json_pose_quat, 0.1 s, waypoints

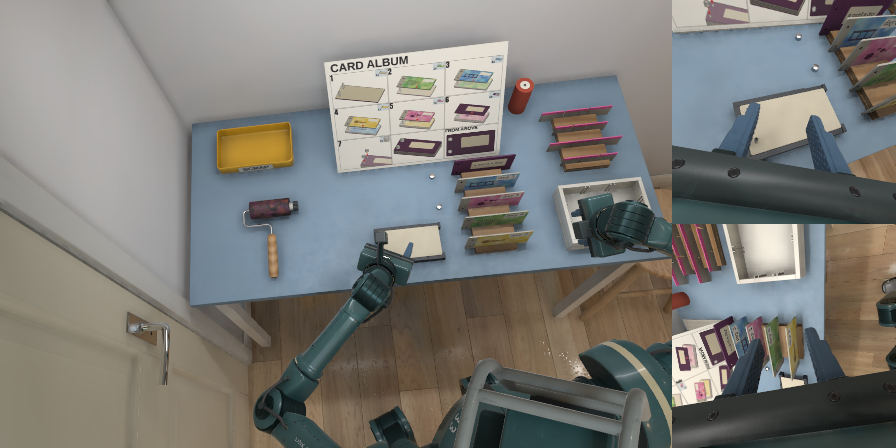R 357 -351 1032, 32 -11 -94, -93 17 -33, 46. L 517 -21 894, 55 -54 -64, -70 -72 0, 52. Base. Camera 126 189 2119, 37 -8 -93, -37 -92 -7
{"right": {"position": [0.357, -0.351, 1.032], "rotation": [0.088, -0.628, 0.759, -0.148], "gripper": 0.046}, "left": {"position": [0.517, -0.021, 0.894], "rotation": [0.160, 0.839, -0.340, 0.394], "gripper": 0.052}, "base": [0.000, 0.000, 0.000]}

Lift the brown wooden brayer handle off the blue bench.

{"right": {"position": [0.357, -0.352, 1.031], "rotation": [0.090, -0.627, 0.760, -0.144]}, "left": {"position": [0.517, -0.020, 0.895], "rotation": [0.161, 0.839, -0.339, 0.394]}, "base": [0.008, -0.001, 0.024]}
